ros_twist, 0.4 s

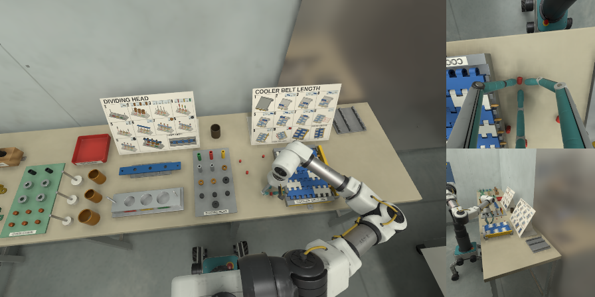R 372 -267 12, 0 0 -100, 57 82 0, 22, tips 0 -18 200, 15 9 199, -15 9 199. Base. Head -6 60. Camera 65 -16 998, 49 -5 -87, -10 -99 0

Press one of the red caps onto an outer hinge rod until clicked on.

twist: {linear: {x: 0.000, y: 0.000, z: 0.000}, angular: {x: 0.00, y: 0.00, z: 0.00}}
gripper: {position: 0.009}
thumb: {thumb_x: 0.000, thumb_y: 0.016, thumb_z: 0.000}
index: {index_x: -0.011, index_y: -0.007, index_z: 0.000}
middle: {middle_x: 0.015, middle_y: -0.008, middle_z: 0.000}
cmd_vel: {linear: {x: 0.000, y: 0.000}, angular: {z: 0.000}}
head: {pan: 0.00, tilt: 0.00}
